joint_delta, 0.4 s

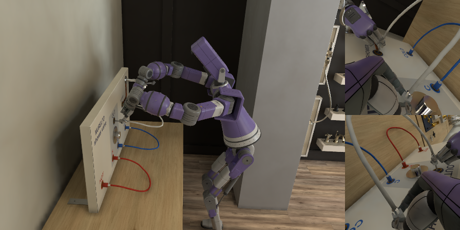R joints 129 6 -93 62 98 -60 -50, 630 88 1155, 55 -19 -81, -5 96 -26, 6, tips 17 29 124, 16 56 125, 6 45 63, -10 43 56. L joints 120 53 -79 62 114 -76 -91, 630 322 1155, 50 8 -86, -1 100 9, 6, tips 15 -32 124, 16 -60 126, 6 -46 62, -10 -43 56. Torso joints 459. Base. Camera 322 1800 1875, 2 -91 -42, -100 -4 3

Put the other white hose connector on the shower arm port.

R489476511435508491455494t503538481i508465479m500500501r500500500 L501463504431497487470494t502482494i503518494m500500501r500500500 B500500500
